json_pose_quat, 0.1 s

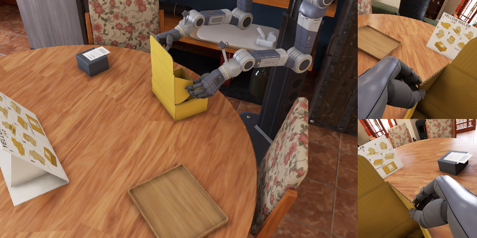R 587 -120 176, 57 61 -54, 73 -68 1, 0, tips 17 39 124, 20 54 125, 4 51 124, -12 54 120, -27 50 109. L 589 145 176, 57 -61 -55, -73 -68 0, 0, tips 17 -39 124, 21 -54 126, 4 -52 124, -12 -54 121, -28 -50 110. Base. Camera 1171 1096 1038, -36 -64 -68, -88 48 2
{"right": {"position": [0.587, -0.120, 0.176], "rotation": [0.188, -0.805, -0.353, -0.439], "gripper": 0.000, "thumb": [0.017, 0.039, 0.124], "index": [0.020, 0.054, 0.125], "middle": [0.004, 0.051, 0.124], "ring": [-0.012, 0.054, 0.120], "little": [-0.027, 0.050, 0.109]}, "left": {"position": [0.589, 0.145, 0.176], "rotation": [0.191, 0.806, -0.352, 0.437], "gripper": 0.000, "thumb": [0.017, -0.039, 0.124], "index": [0.021, -0.054, 0.126], "middle": [0.004, -0.052, 0.124], "ring": [-0.012, -0.054, 0.121], "little": [-0.028, -0.050, 0.110]}, "base": [0.000, 0.000, 0.000]}

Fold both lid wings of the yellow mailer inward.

{"right": {"position": [0.580, -0.097, 0.173], "rotation": [0.177, -0.814, -0.331, -0.443], "thumb": [0.016, 0.052, 0.118], "index": [0.020, 0.046, 0.122], "middle": [0.004, 0.048, 0.122], "little": [-0.027, 0.051, 0.109]}, "left": {"position": [0.581, 0.121, 0.174], "rotation": [0.181, 0.811, -0.334, 0.444], "thumb": [0.016, -0.053, 0.119], "index": [0.020, -0.043, 0.122], "middle": [0.005, -0.052, 0.124]}}
